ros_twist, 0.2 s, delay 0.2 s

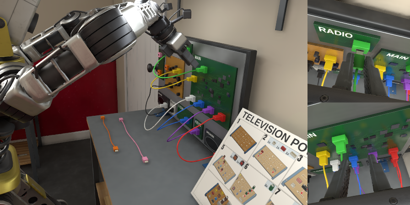R 558 -249 366, 70 -13 -70, -19 -98 -1, 30. L 628 -90 390, 74 -14 -66, -20 -98 0, 17. Base. Camera 21 -874 524, 50 79 -35, 85 -53 1

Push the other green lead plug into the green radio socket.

right_twist: {linear: {x: 0.000, y: 0.000, z: 0.000}, angular: {x: 0.00, y: 0.00, z: 0.00}}
right_gripper: {position: 0.030}
left_twist: {linear: {x: 0.025, y: -0.001, z: -0.002}, angular: {x: 0.00, y: 0.00, z: 0.00}}
left_gripper: {position: 0.000}
cmd_vel: {linear: {x: -0.001, y: 0.000}, angular: {z: 0.00}}
